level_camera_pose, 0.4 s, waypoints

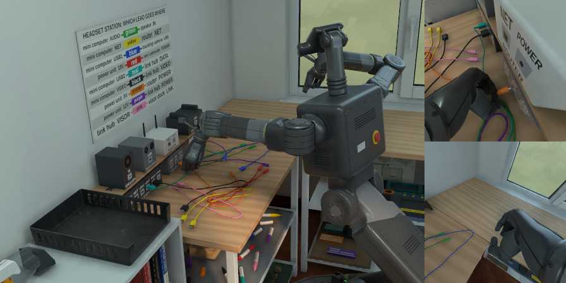R 361 639 2068, -40 91 8, 20 0 98, 6, tips 17 32 107, 18 62 108, 7 43 74, -10 40 66, -21 39 60. L -160 897 1904, -26 89 37, 34 -27 90, 0, tips 16 -37 107, 19 -52 108, 6 -44 66, -10 -42 59, -22 -41 53. Base. Camera 907, -2 38 92, 100 6 0
R590660767460591508520500598006t500500500i500500500m500500500r500500500l500500500 L460724726474589537534473590000t500500500i500500500m500500500r500500500l500500500 B500500500

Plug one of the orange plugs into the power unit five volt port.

R590660767460591508520500598007t500499500 L459724726474589537534473590000t504484490i503514490m500499498r500499498l501499498
